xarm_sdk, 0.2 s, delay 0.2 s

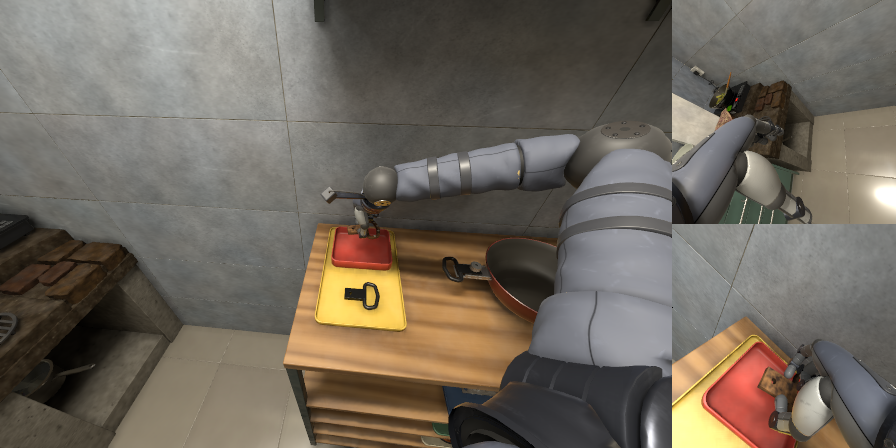R 546 -325 100, 0 0 -100, 92 -39 0, 14, tips 17 27 107, 18 66 108, 6 45 63, -10 43 56, -22 42 51. L 351 447 257, 0 0 -100, -100 0 0, 96, tips 15 12 123, 21 -106 124, 4 -106 125, -13 -107 122, -28 -104 102. Base. Head -27 39. Camera 126 -39 528, 69 -35 -63, -45 -89 0
right.set_servo_cartesian([545.7, -324.8, 100.5, -179.9, -0.1, 67.3])
right.set_gripper_position(122)
right.move_thumb(16.9, 26.6, 106.7)
right.move_index(17.7, 66.0, 108.1)
right.move_middle(6.4, 44.8, 62.9)
right.move_ring(-10.0, 42.9, 55.8)
right.move_little(-21.9, 41.8, 50.7)
left.set_servo_cartesian([351.4, 446.5, 256.8, 179.9, -0.2, -90.1])
left.set_gripper_position(850)
left.move_thumb(15.0, 12.0, 123.1)
left.move_index(21.1, -105.7, 124.2)
left.move_middle(4.0, -106.2, 125.3)
left.move_ring(-12.6, -106.9, 121.5)
left.move_little(-28.2, -104.4, 102.2)
base.move(0.0, 0.0, 0.0)
head.move(-26.9, 39.0)

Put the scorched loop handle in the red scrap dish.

right.set_servo_cartesian([556.4, -328.5, 44.1, -179.8, -0.1, 56.4])
right.set_gripper_position(0)
right.move_thumb(17.3, 34.0, 103.2)
right.move_index(19.0, 57.7, 104.5)
right.move_middle(6.4, 44.8, 62.8)
right.move_ring(-10.1, 43.2, 55.7)
right.move_little(-21.2, 41.0, 51.3)
left.set_servo_cartesian([351.7, 446.8, 256.6, 179.9, -0.3, -90.1])
